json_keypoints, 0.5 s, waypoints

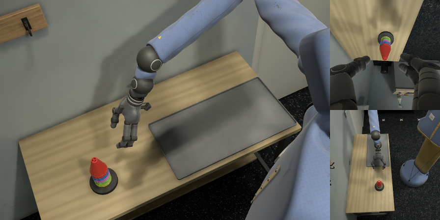R 768 -41 295, 25 43 -87, -86 51 0, 79, tips 0 -52 177, 15 50 178, -15 50 178. Base. Camera 56 487 1570, 39 -45 -80, -82 -57 -8
{"arm": {"points": [737.2, -92.3, 399.3, 810.7, -65.8, 295.5, 724.9, -15.4, 295.3], "thumb": [0.0, -51.9, 176.9], "index": [15.2, 50.2, 178.0], "middle": [-15.2, 49.9, 177.8]}, "base": [0.0, 0.0, 0.000]}

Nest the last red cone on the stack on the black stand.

{"arm": {"points": [733.0, -100.8, 407.7, 805.8, -74.5, 303.2, 719.6, -24.2, 303.6], "thumb": [0.0, -52.2, 176.9], "index": [15.2, 50.5, 178.0], "middle": [-15.2, 50.3, 177.8]}, "base": [-0.1, -0.1, 0.000]}
